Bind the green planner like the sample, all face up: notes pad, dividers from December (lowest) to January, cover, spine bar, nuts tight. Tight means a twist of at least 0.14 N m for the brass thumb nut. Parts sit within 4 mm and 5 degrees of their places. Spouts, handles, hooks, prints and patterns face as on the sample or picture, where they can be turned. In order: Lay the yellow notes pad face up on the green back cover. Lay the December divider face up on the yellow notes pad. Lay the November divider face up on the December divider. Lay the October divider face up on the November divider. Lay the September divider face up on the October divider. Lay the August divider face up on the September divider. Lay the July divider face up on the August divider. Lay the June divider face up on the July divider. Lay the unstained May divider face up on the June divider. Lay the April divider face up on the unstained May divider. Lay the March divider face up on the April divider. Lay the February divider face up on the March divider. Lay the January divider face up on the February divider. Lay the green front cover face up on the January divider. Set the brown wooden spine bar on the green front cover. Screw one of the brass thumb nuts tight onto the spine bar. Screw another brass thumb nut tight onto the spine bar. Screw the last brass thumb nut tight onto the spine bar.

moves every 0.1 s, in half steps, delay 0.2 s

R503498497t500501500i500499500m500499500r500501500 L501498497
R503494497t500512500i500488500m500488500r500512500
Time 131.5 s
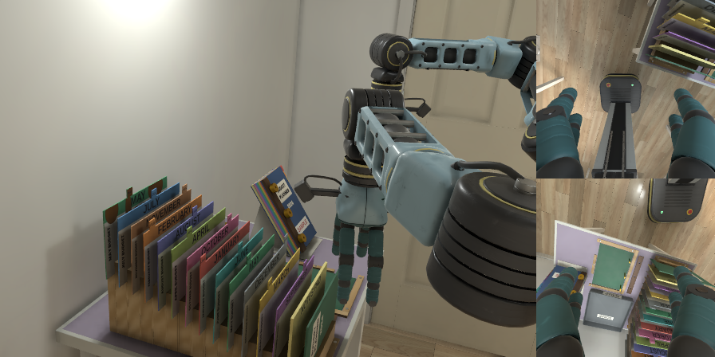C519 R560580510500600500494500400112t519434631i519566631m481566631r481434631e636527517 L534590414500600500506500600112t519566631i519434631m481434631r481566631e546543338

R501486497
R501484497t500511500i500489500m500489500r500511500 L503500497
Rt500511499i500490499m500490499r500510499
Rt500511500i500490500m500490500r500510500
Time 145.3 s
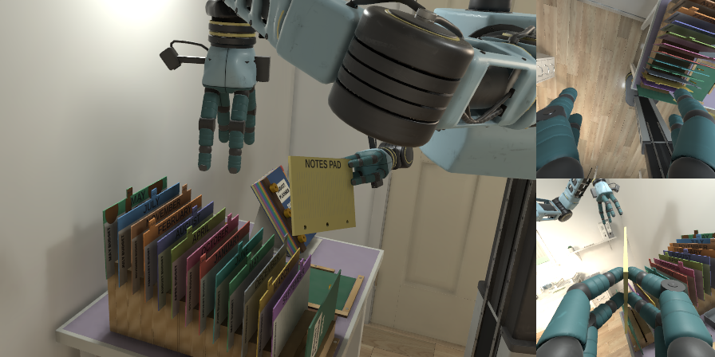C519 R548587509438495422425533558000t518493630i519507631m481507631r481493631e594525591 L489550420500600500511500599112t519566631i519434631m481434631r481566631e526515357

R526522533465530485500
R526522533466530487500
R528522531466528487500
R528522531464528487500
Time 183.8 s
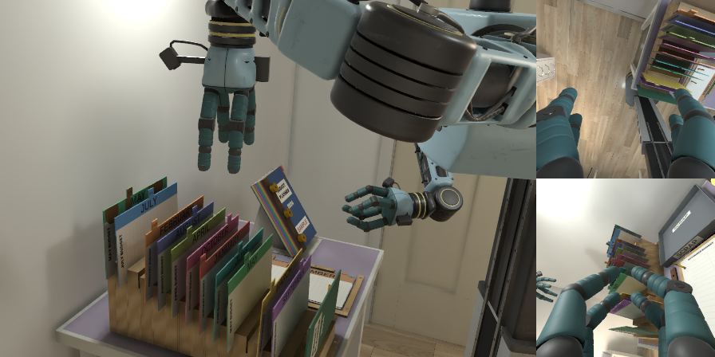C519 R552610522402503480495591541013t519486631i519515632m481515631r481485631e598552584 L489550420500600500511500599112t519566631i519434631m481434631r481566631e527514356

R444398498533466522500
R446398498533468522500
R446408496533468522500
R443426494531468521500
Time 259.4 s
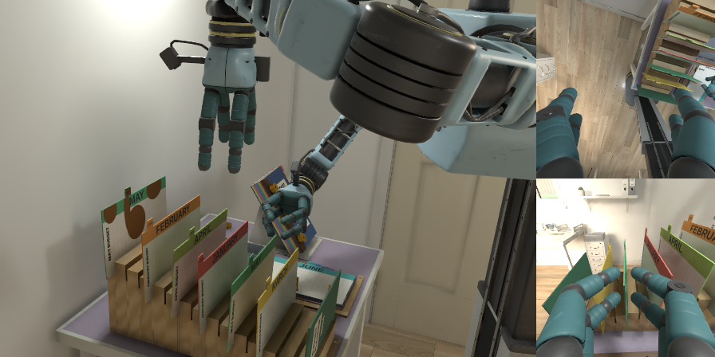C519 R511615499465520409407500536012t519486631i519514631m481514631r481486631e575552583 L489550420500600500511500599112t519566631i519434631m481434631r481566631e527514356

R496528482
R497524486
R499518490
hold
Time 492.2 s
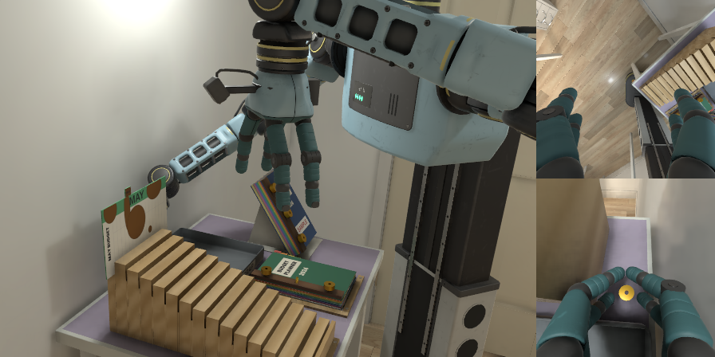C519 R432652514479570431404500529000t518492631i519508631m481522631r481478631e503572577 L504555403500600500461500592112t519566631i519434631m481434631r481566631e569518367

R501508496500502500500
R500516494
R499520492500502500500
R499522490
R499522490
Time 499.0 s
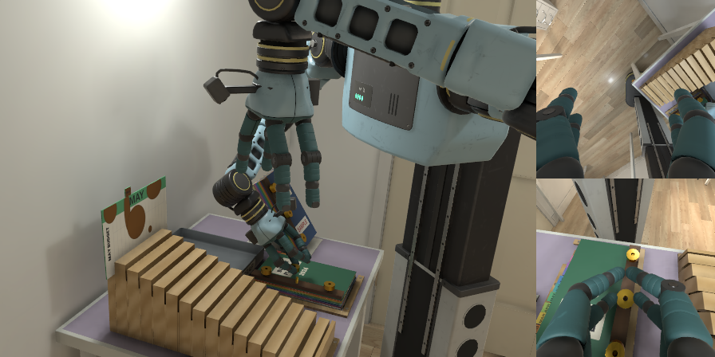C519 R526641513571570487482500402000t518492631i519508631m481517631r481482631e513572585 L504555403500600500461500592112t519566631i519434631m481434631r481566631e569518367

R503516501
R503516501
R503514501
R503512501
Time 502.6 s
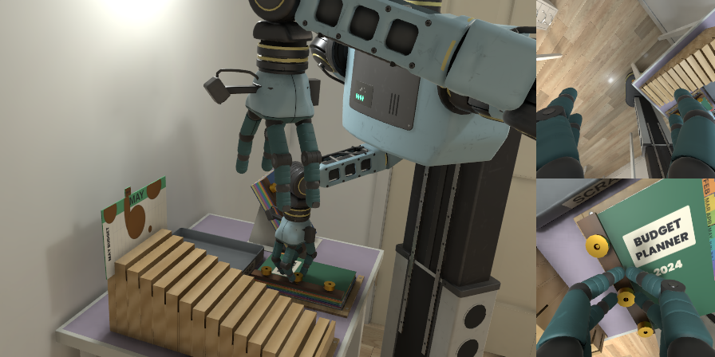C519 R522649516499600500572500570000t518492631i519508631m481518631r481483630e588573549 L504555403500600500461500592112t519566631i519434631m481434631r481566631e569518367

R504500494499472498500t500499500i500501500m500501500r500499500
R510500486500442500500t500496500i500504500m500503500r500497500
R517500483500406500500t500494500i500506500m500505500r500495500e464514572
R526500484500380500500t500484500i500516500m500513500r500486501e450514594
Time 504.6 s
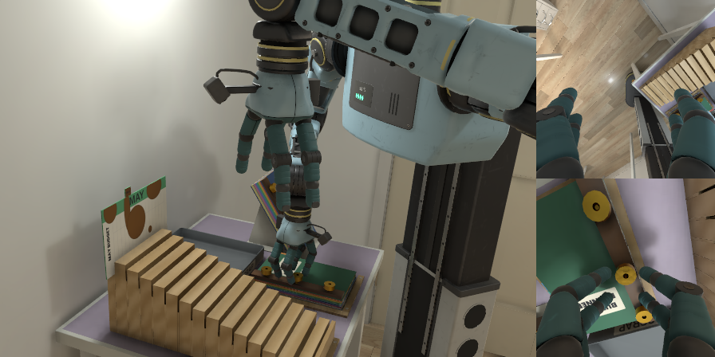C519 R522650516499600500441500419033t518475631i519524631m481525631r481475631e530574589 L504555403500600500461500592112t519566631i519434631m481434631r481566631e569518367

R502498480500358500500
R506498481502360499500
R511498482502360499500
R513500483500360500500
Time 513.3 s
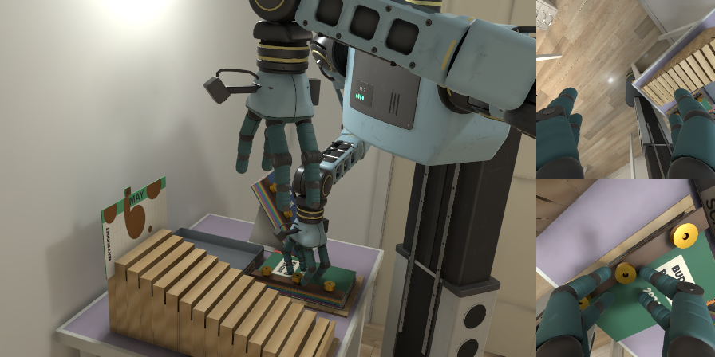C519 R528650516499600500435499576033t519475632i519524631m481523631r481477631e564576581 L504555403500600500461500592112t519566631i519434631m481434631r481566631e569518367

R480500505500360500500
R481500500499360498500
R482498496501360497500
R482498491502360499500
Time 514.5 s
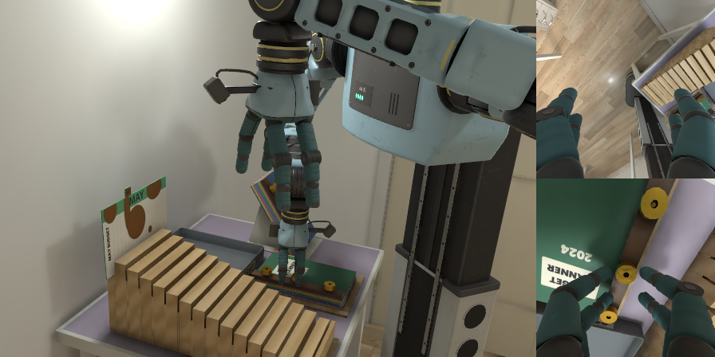C519 R520650513500600500508500400033t519475632i519524631m481524631r481476631e520574587 L504555403500600500461500592112t519566631i519434631m481434631r481566631e569518367

R516498486500360500500
R519500489500360500500
R521500495500360500500
R523500498502360499500
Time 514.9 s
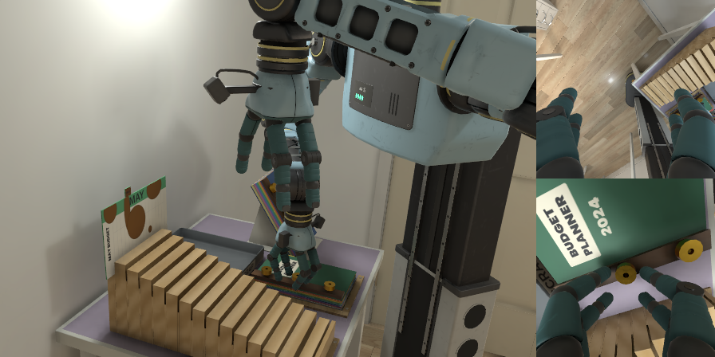C519 R522650510500600500580500440033t519475632i519524631m481524631r481476631e513574583 L504555403500600500461500592112t519566631i519434631m481434631r481566631e569518367

R522498503502360499500
R522498507500360500500
R519500512500358500500
R518500515500358500500
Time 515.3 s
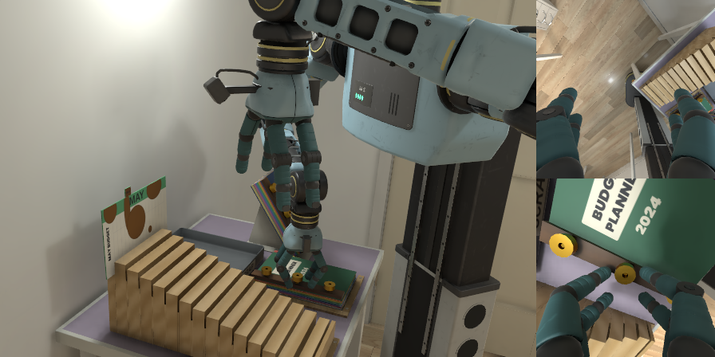C519 R526650509500600500598500520033t519475632i519524631m481524631r481476631e506573579 L504555403500600500461500592112t519566631i519434631m481434631r481566631e569518367

R515500518500358500500
R511500519500360500500
R507500521500370500500
R502500518502388499500
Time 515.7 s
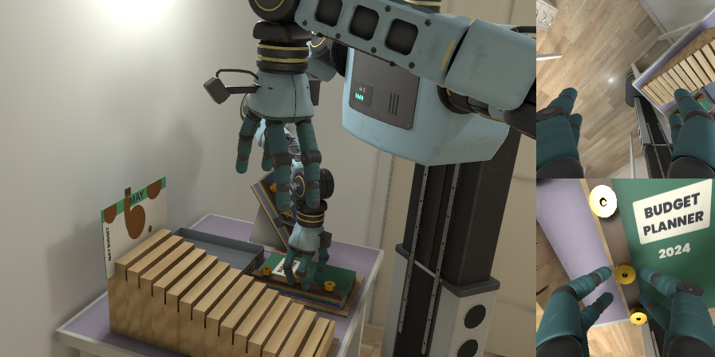C519 R529650511500600500550500587033t519475632i519524631m481524631r481476631e500570577 L504555403500600500461500592112t519566631i519434631m481434631r481566631e569518367

R501498515502418499500
hold
R501500504500482500500
hold
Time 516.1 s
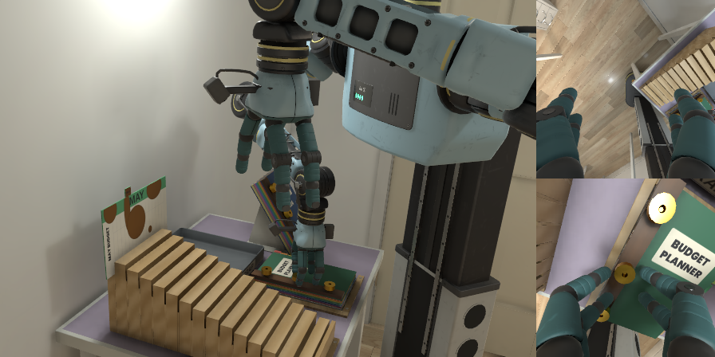C519 R529650514500600500483500599033t519475632i519524631m481524631r481476631e495566576 L504555403500600500461500592112t519566631i519434631m481434631r481566631e569518367

hold
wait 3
R502500499
hold
hold
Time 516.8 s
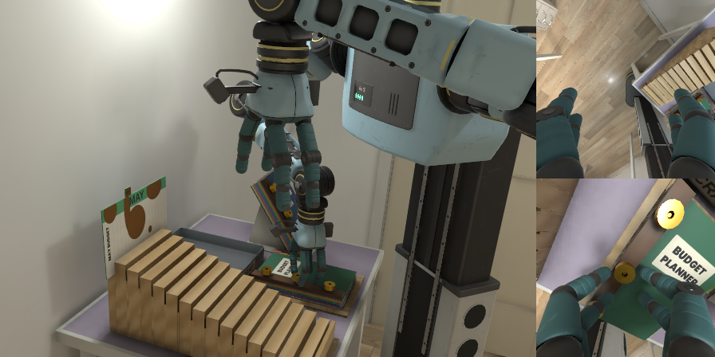C519 R529650514500600500475500597033t519475632i519524631m481524631r481476631e495566576 L504555403500600500460500592112t519566631i519434631m481434631r481566631e569518367

hold
Rt500506499i500491500m500491500r500504500
R501500502500502500500
Rt500506499i500496500m500496500r500504500
R502500499500506500500t500504500i500496500m500496500r500504500
R503500497500528500500t500499500i500501500r500504500
R502500493500556500500r500504500
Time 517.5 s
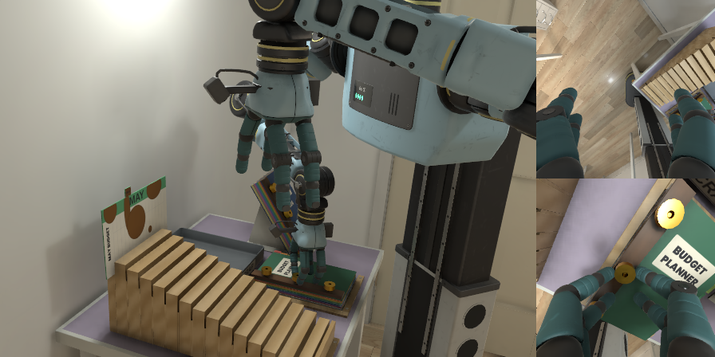C519 R529650514500600500476500597022t519480631i519518631m481518631r481479631e495566576 L504555403500600500461500592112t519566631i519434631m481434631r481566631e569518367

R500500487500592500500t500501500i500497499m500499500r500501500
R498500482500618500500t500506499i500492498m500495498r500505498
R495500480500634500500t500509498i500487496m500490496r500509497
R492500482498638501500t500509497i500486495m500489496r500510496
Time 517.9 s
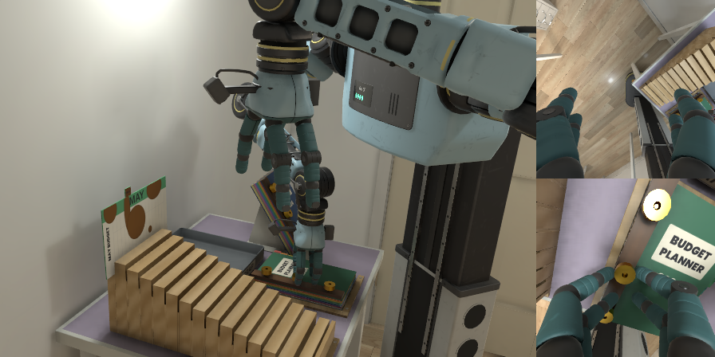C519 R529650513500600500504500600023t519480631i519519631m481515631r481483631e497568576 L504555403500600500461500592112t519566631i519434631m481434631r481566631e569518367

R488500485498640501500t500509497i500485495r500508497
R485500488501640502500
R483500493500642500500
R482500496500642500500
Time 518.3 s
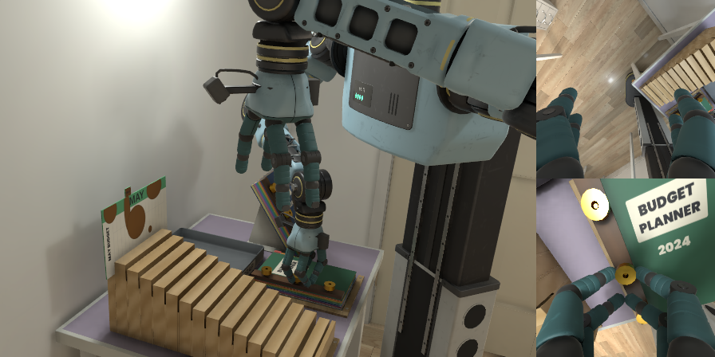C519 R528650510500600500575500566019t519482631i519518631m481506627r481492627e503571578 L504555403500600500461500592112t519566631i519434631m481434631r481566631e569518367

R481500500498642501500
R480500505501640502500
R482498510501640502500
R486498513501640502500
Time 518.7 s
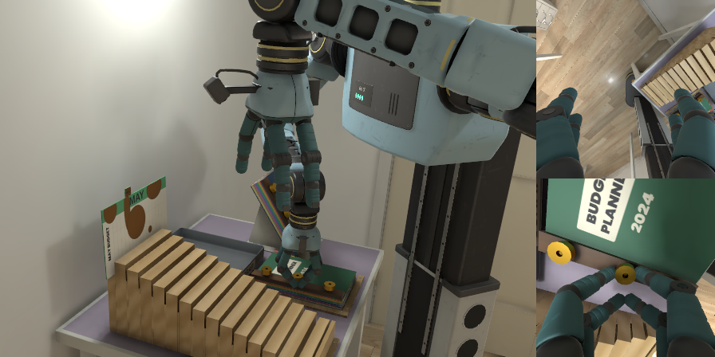C519 R524650509501600500599499488019t519482631i519517631m481506627r481492627e509574581 L504555403500600500461500592112t519566631i519434631m481434631r481566631e569518367

R487500517498642501500
R489500518498642501500
R495500521500642500500
R499500522500640500500
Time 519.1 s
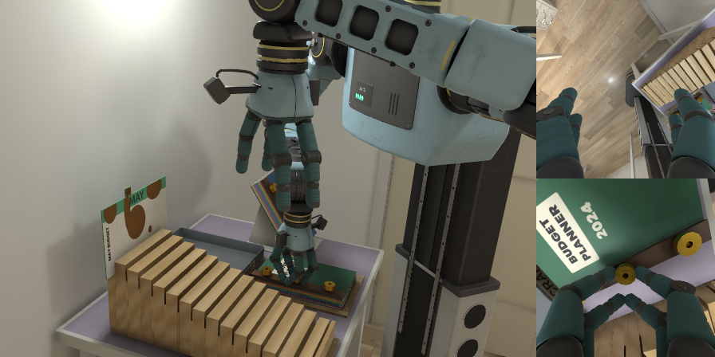C519 R521650511500600500557500418019t519482631i519517631m481506627r481492627e516574584 L504555403500600500460500592112t519566631i519434631m481434631r481566631e569518367

R503500522500640500500
R507500521501640502500
R513500519501642502500
R517500517500642500500
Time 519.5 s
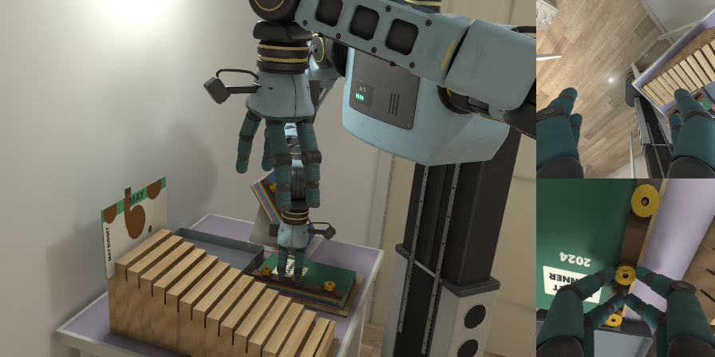C519 R521650514500600500477500403019t519482631i519517631m481506627r481492627e524574588 L504555403500600500460500592112t519566631i519434631m481434631r481566631e569518367

R520500514500642500500
R520500510500640500500
R523500505500640500500
R522500503501640502500e597506479
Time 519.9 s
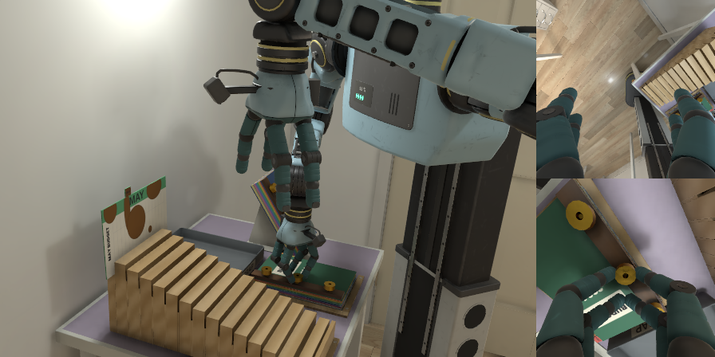C519 R523650517500600500412500453019t519482631i519517631m481506627r481492627e536575590 L504555403500600500460500592112t519566631i519434631m481434631r481566631e569518367

R522500497501640502500e601506469
R521500493500640500500
R519500489500642500500
R516500486500642500500
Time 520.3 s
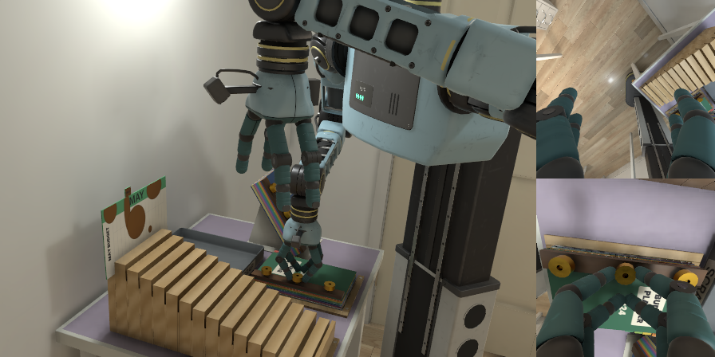C519 R526650517500600500406500534019t519482631i519517631m481506627r481492627e552576587 L504555403500600500460500592112t519566631i519434631m481434631r481566631e569518367

R513500483500640500500e608494416
R509500482500640500500e599490406
R504500480500640500500e589486397
R500500481500638500500e580482390
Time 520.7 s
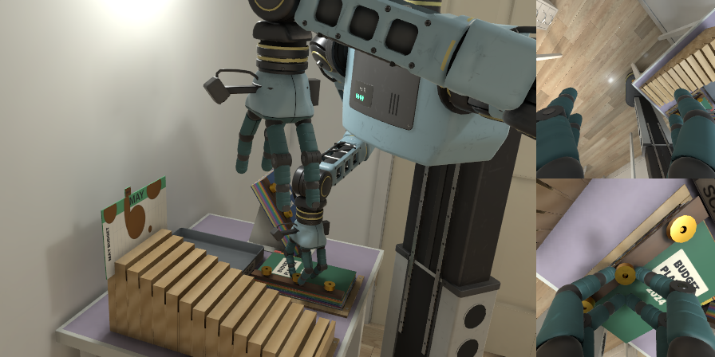C519 R529650515500600500463500593019t519482631i519517631m481506627r481492627e572576575 L504555403500600500461500592112t519566631i519434631m481434631r481566631e568518367

R498500482501622502500e561480396
R497500486501600502500e544482413
R497500492500562500500
R499500496500530500500
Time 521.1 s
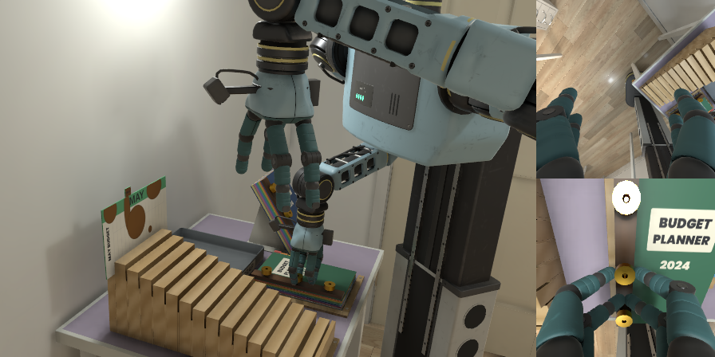C519 R529651511500600500542500591019t519482631i519517631m481506627r481492627e586573557 L504555403500600500460500592112t519566631i519434631m481434631r481566631e568518367

hold
hold
hold
Rt500507498i500490497r500502500
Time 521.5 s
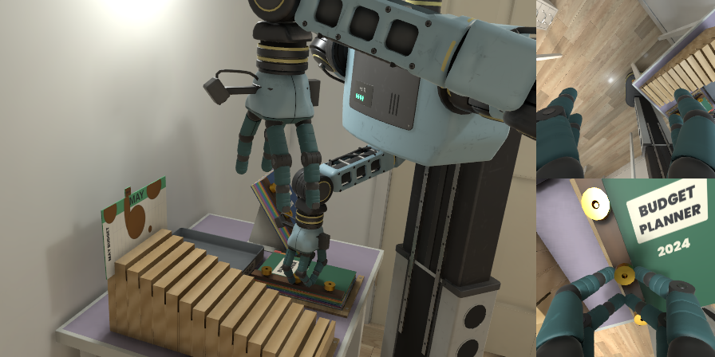C519 R528651511500600501566499575019t519481631i519516631m481506627r481492627e589571550 L504555403500600500461500592112t519566631i519434631m481434631r481566631e569518367

R502498499498496501500t500503499i500497499m500499500r500501500
R503498503498472501500t500499500i500501500m500501500r500499500
R506500506498440501500t500497500i500503500m500503500r500497500
R506500513500404500500t500495500i500505500m500505500r500495500e455518583
R506500517500378500500t500494500i500507500m500513502r500489502e436522603
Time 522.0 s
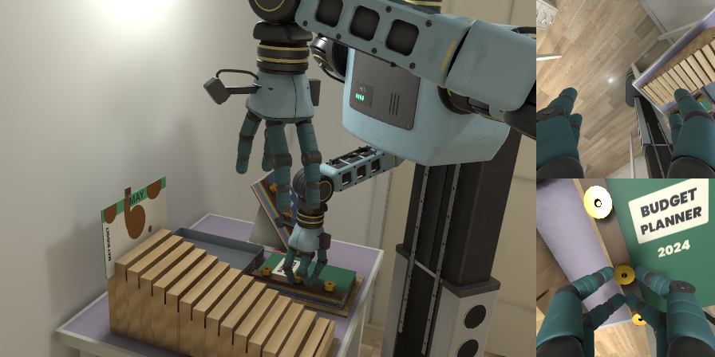C519 R529650511500600500559500580022t519480631i519518631m481506628r481491628e589571551 L504555403500600500461500592112t519566631i519434631m481434631r481566631e569518367

R501500521500364500500t500498500m500514503r500488503e420520610
R500500523499360498500m500512503r500490503e408516606
R495500523499360498500i500501500m500508502r500493502e398510597
R493500522499360498500e390506587
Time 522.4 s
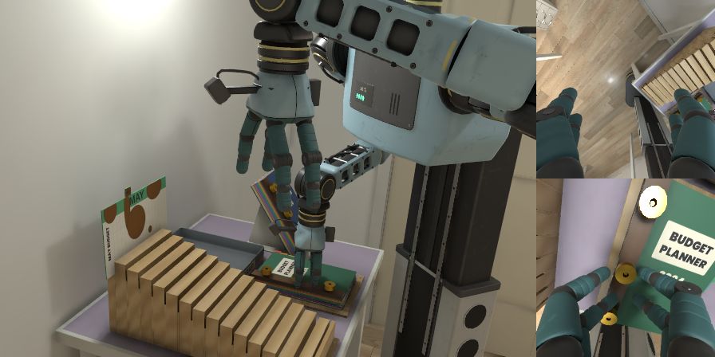C519 R530650513499600501493499600033t519475631i519524631m481518630r481481630e580575567 L504555403500600500461500592112t519566631i519434631m481434631r481566631e569518367

R488500519499360498500e386502574
R484500514499360498500e384498562
R481500511500360500500
R479500507500360500500
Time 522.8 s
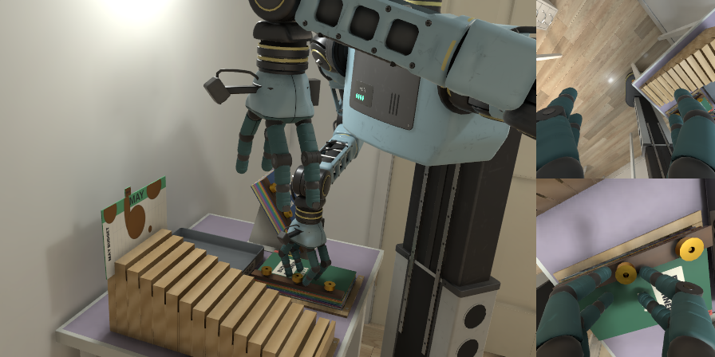C519 R528650517500600500421499561033t519476631i519525631m481524631r481476631e562576582 L504555403500600500461500592112t519566631i519434631m481434631r481566631e569518367

R480500503500360500500
R482500498499360498500
R483498493499360498500
R483498489499360498500
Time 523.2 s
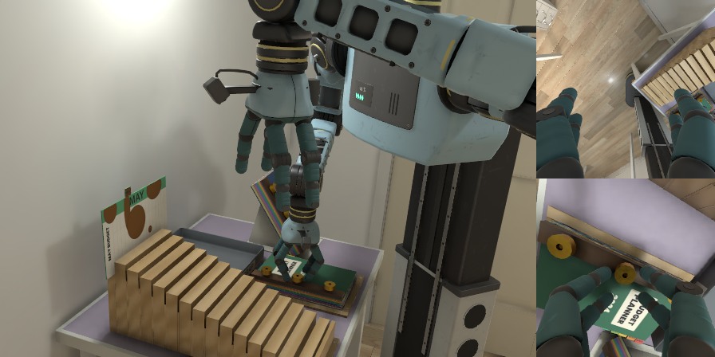C519 R524651517499600500402499482033t519476631i519525631m481524631r481476631e543575589 L504555403500600500461500592112t519566631i519434631m481434631r481566631e569518367

R487500486500360500500
R490500482500360500500
R493500481500358500500
R497498480502358499500
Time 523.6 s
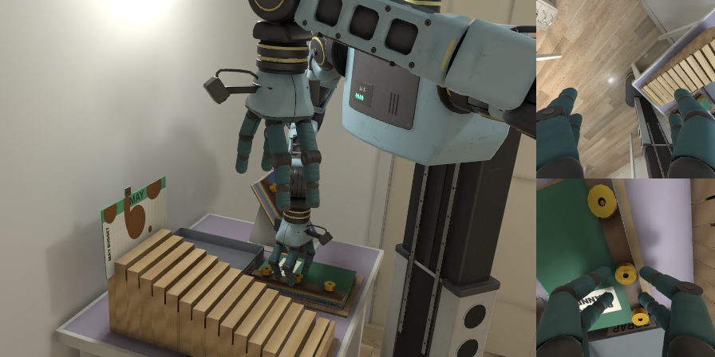C519 R521651516499600500448500415033t519476631i519525631m481524631r481476631e529574589 L504555403500600500461500592112t519566631i519434631m481434631r481566631e569518367

R504500480502358499500
R508500480500360500500
R513500483500360500500
R514498485500360500500
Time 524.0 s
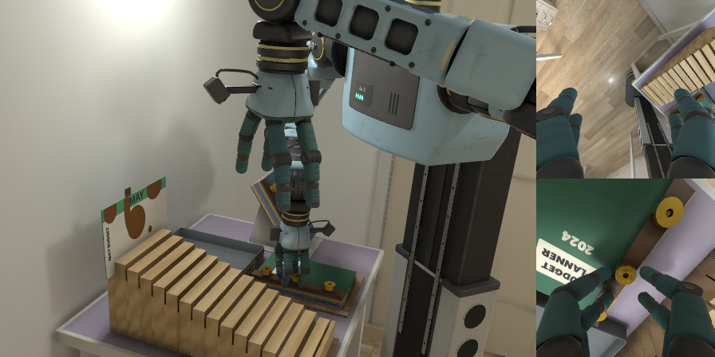C519 R521651512500600500530501405033t519476631i519525631m481524631r481476631e519574586 L504555403500600500461500592112t519566631i519434631m481434631r481566631e569518367

R517498488500360500500
R520498491500360500500
R522500497502360499500
R523500500502358499500
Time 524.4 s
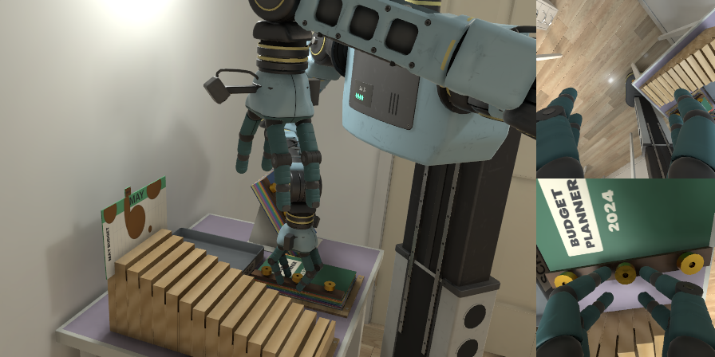C519 R523650509499600500591501458033t519476631i519525631m481524631r481476631e512574582 L504555403500600500461500592112t519566631i519434631m481434631r481566631e569518367

R523500505502358499500
R520500510500358500500
R517500513500360500500
R517500517500360500500
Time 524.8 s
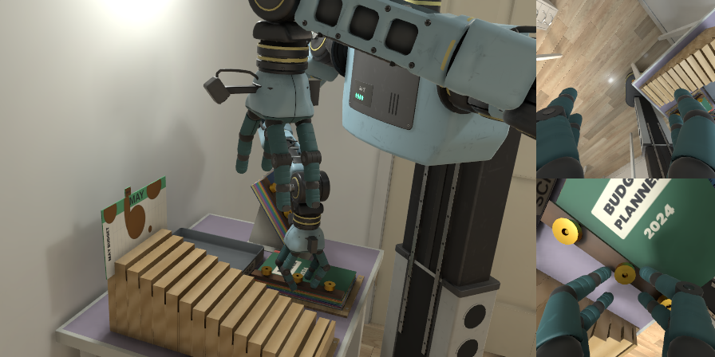C519 R527650509499600500592500540033t519476631i519525631m481524631r481476631e506573579 L504555403500600500461500592112t519566631i519434631m481434631r481566631e569518367

R511498519502360499500
R509498520502362499500
R505500520502378499500
R501500516500400500500
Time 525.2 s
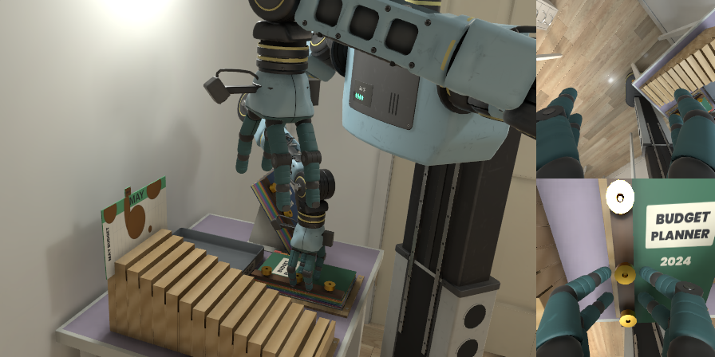C519 R529650512499600500531500595033t519476631i519525631m481524631r481476631e500570577 L504555403500600500461500592112t519566631i519434631m481434631r481566631e569518367

R501500510500438500500
R500500506500470500500
hold
hold
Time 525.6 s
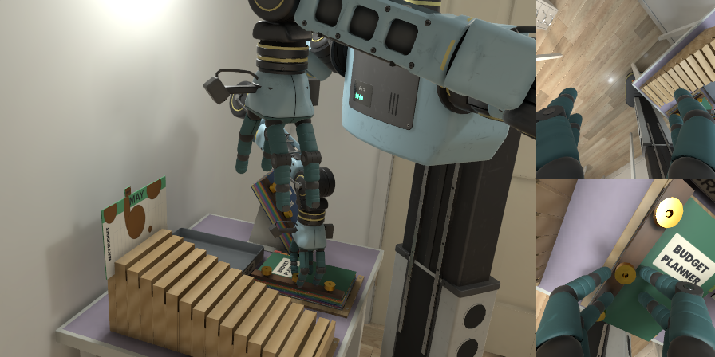C519 R529650514499600500477500597033t519476631i519525631m481524631r481476631e495566575 L504555403500600500461500592112t519566631i519434631m481434631r481566631e569518367

hold
Rt500505500i500494500m500495500r500505500
hold
R503498501500502500500t500505500m500495500r500505500
R502498499500508500500t500505500i500494500m500495500r500505500
